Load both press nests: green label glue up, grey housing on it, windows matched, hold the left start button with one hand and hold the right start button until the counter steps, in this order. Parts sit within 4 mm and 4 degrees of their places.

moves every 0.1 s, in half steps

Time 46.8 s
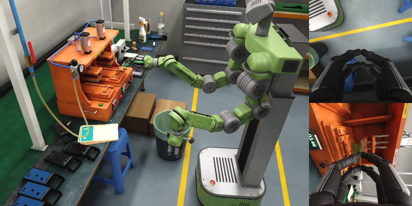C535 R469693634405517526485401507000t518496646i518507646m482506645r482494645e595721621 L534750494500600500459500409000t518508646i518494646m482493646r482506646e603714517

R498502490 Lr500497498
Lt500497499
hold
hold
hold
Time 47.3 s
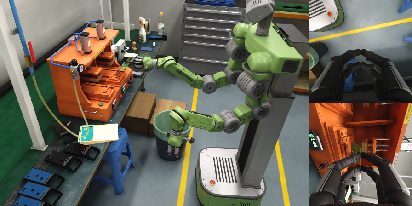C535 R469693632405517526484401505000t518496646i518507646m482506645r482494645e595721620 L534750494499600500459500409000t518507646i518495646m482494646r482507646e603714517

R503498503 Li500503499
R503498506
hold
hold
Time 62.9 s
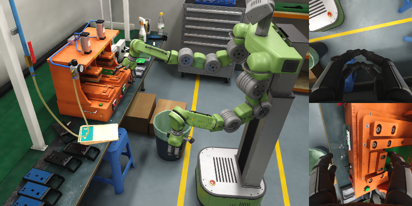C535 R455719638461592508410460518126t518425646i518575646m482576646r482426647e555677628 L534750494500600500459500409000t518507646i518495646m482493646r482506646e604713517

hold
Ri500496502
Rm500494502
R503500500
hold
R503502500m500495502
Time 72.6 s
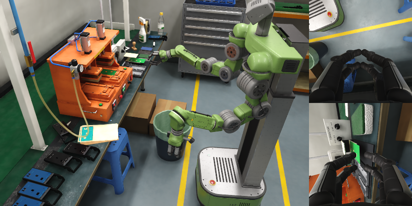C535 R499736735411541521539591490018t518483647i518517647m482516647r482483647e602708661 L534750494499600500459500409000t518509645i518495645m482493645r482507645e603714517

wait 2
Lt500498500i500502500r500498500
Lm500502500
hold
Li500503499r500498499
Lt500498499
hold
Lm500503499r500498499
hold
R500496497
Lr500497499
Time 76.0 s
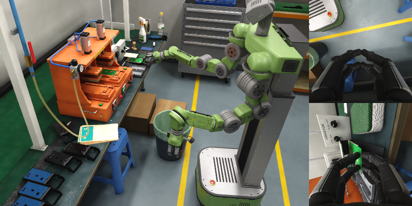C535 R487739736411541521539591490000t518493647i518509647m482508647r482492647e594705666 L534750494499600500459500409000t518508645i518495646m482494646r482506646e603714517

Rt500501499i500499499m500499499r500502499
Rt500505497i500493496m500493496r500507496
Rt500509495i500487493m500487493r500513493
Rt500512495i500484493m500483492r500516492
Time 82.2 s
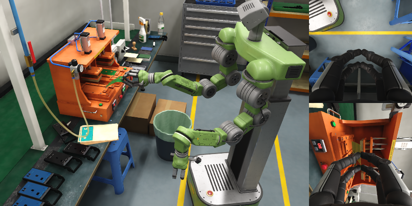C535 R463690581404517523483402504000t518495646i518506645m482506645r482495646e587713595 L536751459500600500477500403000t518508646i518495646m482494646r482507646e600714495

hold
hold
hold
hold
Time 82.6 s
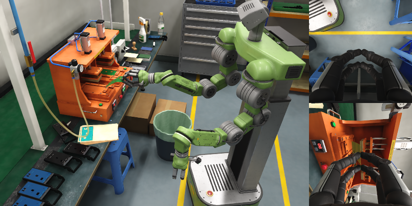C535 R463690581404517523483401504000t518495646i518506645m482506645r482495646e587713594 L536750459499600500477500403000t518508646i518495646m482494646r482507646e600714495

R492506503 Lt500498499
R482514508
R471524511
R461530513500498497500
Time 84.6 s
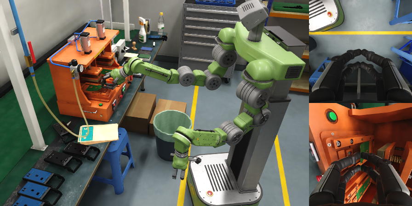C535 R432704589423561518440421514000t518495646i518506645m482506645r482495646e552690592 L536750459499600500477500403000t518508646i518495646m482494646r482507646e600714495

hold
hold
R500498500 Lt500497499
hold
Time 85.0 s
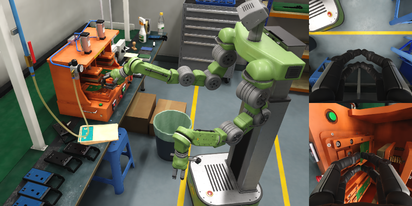C535 R432704589423561518440421514000t518495646i518506645m482506645r482495646e552690592 L536750459500600500477500403000t518508646i518495646m482494646r482507646e600714495

hold
hold
R503498500499500499500t500506497i500494497m500493497r500508496
R503500500500500497500t500499500i500499500m500499500r500501500
R504500501500500494500i500501500m500501500r500499500
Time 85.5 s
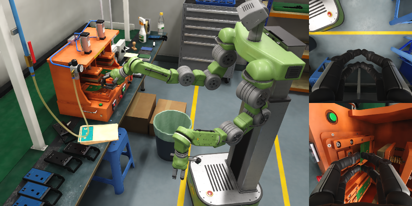C535 R432705589424562518439422514000t518494646i518507645m482506646r482494646e552689592 L536750459500600500477500403000t518508646i518495646m482494646r482507646e600714495

R506500500498500493500t500498500i500502500m500502500r500499500
R507500501498500490500t500498500i500503500m500502500r500498500
R508500500497500489500t500497500i500503500m500503500r500498500
R508498500497500489500t500491500i500510501m500509500r500491500
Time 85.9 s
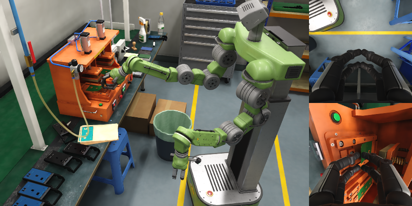C535 R433705588428568517434426515002t518491646i518509645m482509646r482492647e550687592 L536750459500600500477500403000t518508646i518495646m482494646r482507646e600714495

R507500501497500489500t500486500i500518500m500514500r500486500 Lt500498499
R507500501497500489500t500483500i500525500m500518501r500482500
R507500501497500489500t500482500i500529498m500519500r500481500
R508502500497498489500t500482500i500530497m500519500r500481500e484488502
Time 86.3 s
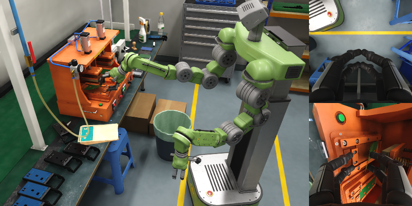C535 R434706588434574515428433517045t518472646i518533646m482527647r482474647e548683592 L536750459500600500477500403000t518508646i518495646m482494646r482507646e600714495

R507500498497498489500t500482500i500530496m500519500r500481500
R506500500498500490500t500481500i500534495m500519500r500481500
R503498500498502490500t500482500i500539494m500519500r500479500e483486498
R500500500498502490500t500475500i500545491m500525499r500479500
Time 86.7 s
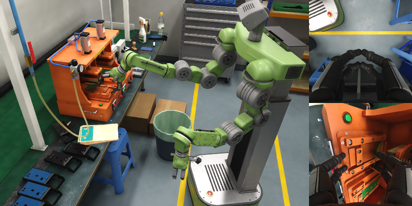C535 R437707588441579514422439517080t518451647i518547645m482546647r482457647e546681592 L537750459499600500477500403000t518508646i518495646m482494646r482507646e600714495

R499502501497500492500t500479500i500551487m500531497r500470499e483490501
R494500503496500493500t500483499i500550484m500536493r500479499
R489498503496502493500t500493501m500534491
R486496503498502493500t500496500i500541480m500530489r500497500
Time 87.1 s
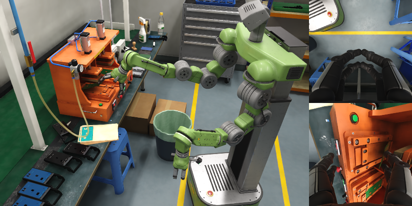C535 R440708587444582512420443517121t518428646i518565648m482564649r482427646e546681593 L537750459499600500477500403000t518508646i518495646m482494646r482507646e600714494

R483494503498502493500t500497500i500537480
R483492503498502493500t500499500m500522488
R485490505497502494500i500532480m500519488
R487488505497502494500t500501500
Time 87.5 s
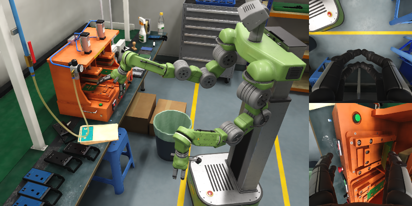C535 R440710587448584512418446518126t518426647i518577647m482578647r482426646e545680592 L536750459499600500477500403000t518508646i518495646m482494646r482507646e600714495

R490486505497502494500i500527481
R492484503i500525482m500512491
R492486503498502496500i500523483m500510491
R493488504497502494500m500508491
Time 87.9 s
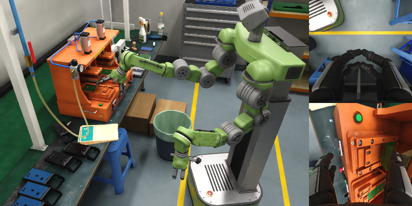C535 R440711587450586512416449518126t518426647i518583644m482580645r482426646e544679592 L536750459499600500477500403000t518508646i518495646m482494646r482507646e600714495

R494488503i500520484m500508490
R493490504498500496500i500516486m500512490
R494488503497500494500i500511489
R494488503i500506491m500515493
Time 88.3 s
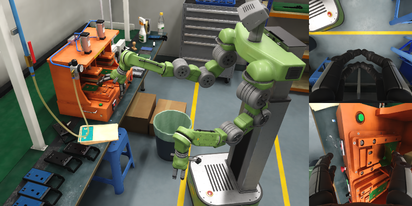C535 R441712586453588511415452519126t518426647i518580643m482574643r482426646e544678592 L536750459499600500477500403000t518508646i518495646m482494646r482507646e600714495

R493490504498500496500i500508491m500514495 Lt500497499
R496492504498500496500i500511492
Ri500512494m500512496
R496494504497500497500i500511496m500510497
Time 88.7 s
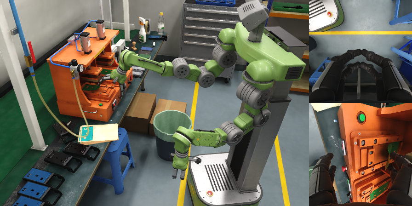C535 R442712586454588511414453519126t518426647i518576642m482578643r482426646e543677592 L536750459499600500477500403000t518508646i518495646m482494646r482507646e600714495

R497496503497500494500i500511497m500508498
R499496504i500509498m500506498
R500498503498500496500i500507498m500503499
R500500503498500496500i500504499m500500501
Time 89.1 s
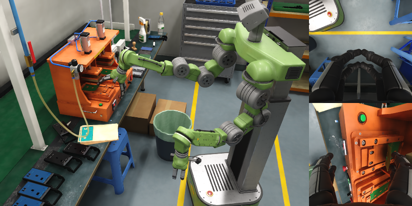C535 R442711586456589510413455519126t518426646i518581642m482583643r482426646e543676593 L536750459499600500477500403000t518508646i518495646m482494646r482507646e600714495

R501502501i500502500m500498501 Lt500498499
R503502503497502494500i500500501m500496502
R506504503498502493500i500498502m500493503
R507502501i500496503m500494502
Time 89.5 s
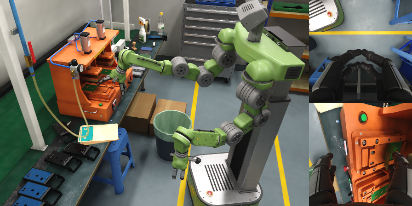C535 R442712586458590509412457520126t518426646i518582643m482579645r482426646e542675593 L536750459500600500477500403000t518508646i518495646m482494646r482507646e600714495

R508500500500500497500i500495503m500495502
R508498500i500495503m500497501
R508500500499500499500i500495502
R507502498i500496501
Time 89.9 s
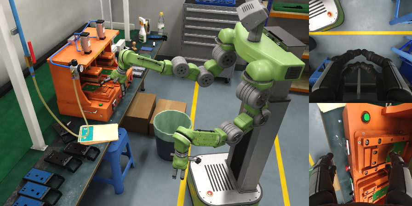C535 R444712586460591509411459520126t518426647i518576646m482574646r482426646e543675593 L536750459499600500477500403000t518508646i518495646m482494646r482507646e600714495

R506502500500500497500i500496501
R506502500500500497500
R506500500
R506500500499500499500
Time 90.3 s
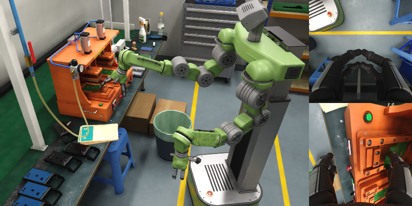C535 R444713586461592509411460520126t518426647i518574647m482574646r482426646e543675593 L536750459500600500477500403000t518508646i518495646m482494646r482507646e600714495

hold
R504498501
hold
hold
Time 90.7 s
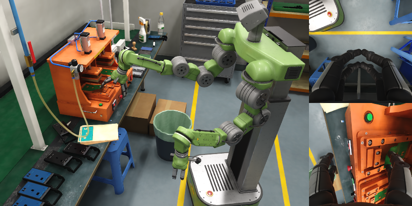C535 R445713586462592508410461521126t518426647i518574647m482574646r482426646e543675593 L536750459500600500477500403000t518508646i518495646m482494646r482507646e600714495

hold
hold
R504498501
hold
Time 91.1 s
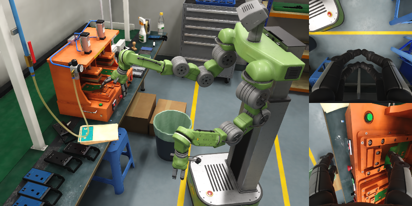C535 R445713586462592508410461521126t518426647i518574647m482574646r482426646e543675593 L536750459500600500477500403000t518508646i518495646m482494646r482507646e600714495

hold
R503496500i500499500
hold
Ri500501499
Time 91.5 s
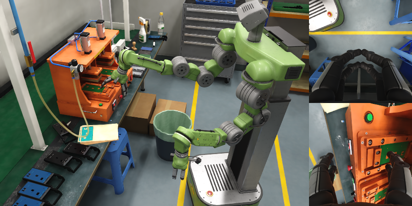C535 R445713586462592508410461521126t518426647i518573647m482574646r482426646e543675593 L536750459499600500477500403000t518508646i518495646m482494646r482507646e600714495

R501500501
R501502501i500501500
R503504503500502500500e496510499
R503508503e494518497 Le499500499
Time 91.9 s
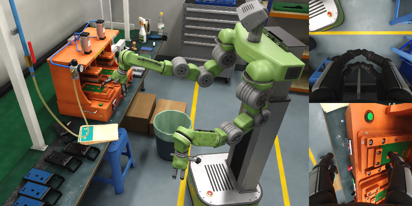C535 R445714586462592509410461521126t518426647i518574647m482574646r482426646e543676593 L536750459500600500477500403000t518508646i518495646m482494646r482507646e600714495

R503512500
R501514499
R501512501 Lt500497499
R501512501
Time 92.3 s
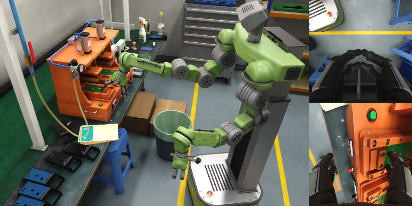C535 R445717586462592509410461521126t518426647i518574647m482574646r482426646e543678593 L536750459500600500477500403000t518508646i518495646m482494646r482507646e600714495

R501510501
R503506500
R503504500
R501500501
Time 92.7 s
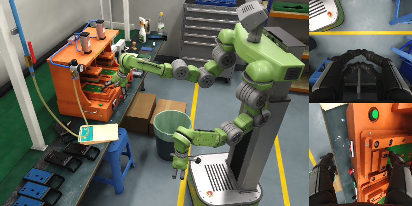C535 R445719586462592509410461521126t518426647i518574647m482574646r482426646e543679593 L536750459500600500477500403000t518508646i518495646m482494646r482507646e600714495

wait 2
Lt500498499
R504496501
R506496500
R507494498
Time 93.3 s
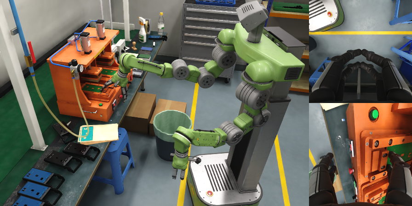C535 R445719586462592509410461521126t518426647i518574647m482574646r482426646e543679593 L536750459500600500477500403000t518508646i518495646m482494646r482507646e600714495

R508494500
R511496500
R511498500
R510498498m500498501
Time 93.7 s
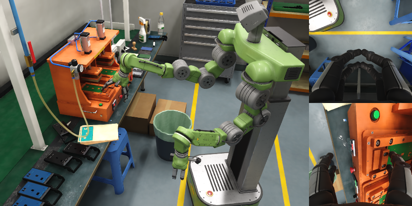C535 R447718585462592509411461521126t518426647i518576646m482576646r482426646e545680593 L536750459500600500477500403000t518508646i518495646m482494646r482507646e600714495

R507498498500502500500i500497501
R507496498i500496501m500496502
R506490500m500495502
R507484498i500496502
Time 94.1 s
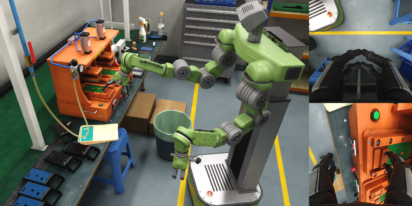C535 R448717585462592509411461522126t518426646i518574646m482575647r482426646e545680592 L536750459499600500477500403000t518508646i518495646m482494646r482507646e600714495

R510478498i500498501m500498501
R511476500i500501500m500501500
R511478500
R510482498m500501499
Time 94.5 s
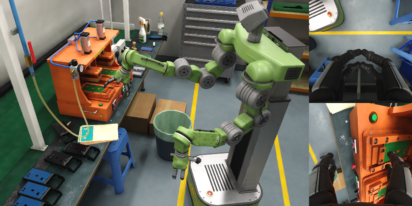C535 R450712585462592509411461522126t518426647i518574647m482574647r482426646e546678592 L536750459499600500477500403000t518508646i518495646m482494646r482507646e600714495

R507490498
hold
R501498501
hold
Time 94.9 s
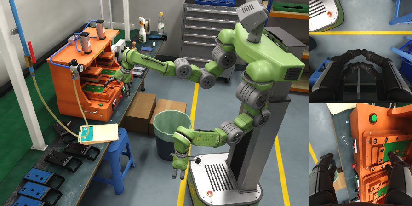C535 R450711584462592509411461522126t518426647i518574647m482574646r482426646e547677592 L536750459500600500477500403000t518508646i518495646m482494646r482507646e600714495

hold
R511488500501500501500t500506500i500495500m500494500r500506500e504506498
R521474498502498504500t500511500i500489500m500488500r500512500
R534460502503494506500t500512500i500489500m500488500r500512500
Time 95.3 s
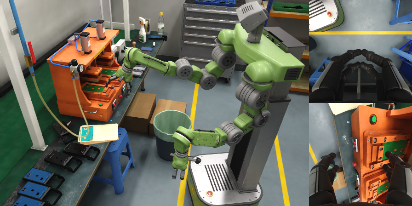C535 R453708584460591510411459520115t518435647i518565647m482565647r482435647e548678592 L536750459500600500477500403000t518508646i518495646m482494646r482507646e600714495

R546448510507486504500t500509500i500490500m500489500r500511500
R553452531511472500500t500506500i500490500m500488500r500511500
R554464553517458494500t500505500i500490500m500488500r500512500
R551482580525442488500t500505500i500490500m500488500r500511500
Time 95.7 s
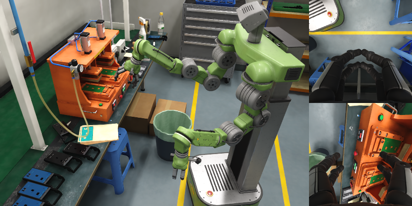C535 R463699590458590509409458499096t518443647i518555647m482552647r482447647e556678595 L536750459499600500477500403000t518508646i518495646m482494646r482507646e600714495

R547498599529432484500t500507500i500490500m500488500r500512500
R543510609531426485500t500508500i500489500m500488500r500512500
R543516612531424488500t500508500i500489500m500488500r500512500
R543520612529424489500t500509500i500489500m500488500r500512500
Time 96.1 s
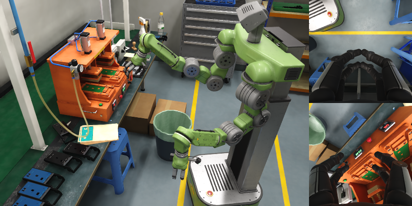C535 R472700612462592508422473444074t518452647i518542647m482538647r482461647e562683605 L536750459500600500477500403000t518508646i518495646m482494646r482507646e600714495

R542522610529424489500t500509500i500488500m500488500r500512500
R540524606529424489500t500509500i500488500m500488500r500512500
R539522605528424491500t500511500i500487500m500488500r500512500
R539522605528422491500t500512500i500487500m500495500r500507500
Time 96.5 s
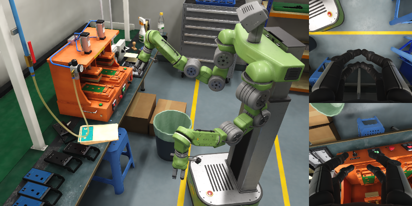C535 R481705636465593506466493406048t518464647i518528647m482524647r482475647e565689615 L536750459499600500477500403000t518508646i518495646m482494646r482507646e600714495

R539522602528422491500t500512500i500494500m500494500r500506500
R540520601527422489500t500513500i500494500r500504500
R541520599527422489500t500504499i500493498m500493498r500507498
R541522599525422491500t500510496i500481493m500483493r500518493
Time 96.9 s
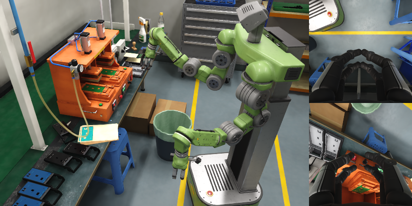C535 R490711661469595504532515407022t518478646i518517646m482516646r482484646e566693625 L536750459499600500477500403000t518508646i518495646m482494646r482507646e600714495

R541522599527422492500t500502500i500498500m500499500r500501500e506510547
R541522602527422495500t500508498i500493498m500494498r500506498
R544524602525424499500t500498502i500509503m500509503r500491503
R541522594524434503500t500499501
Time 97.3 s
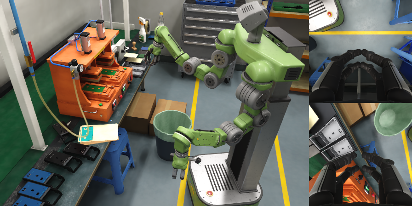C535 R499717684469595504577528443014t518483646i518513645m482513645r482487645e568696637 L536750459499600500477500403000t518508646i518495646m482494646r482507646e600714495

R535520580521444504500i500507502 Lt500497499
R524514556516460504500m500503501r500497501 Li500504498
R515508533510476504500
R509504514506488503500
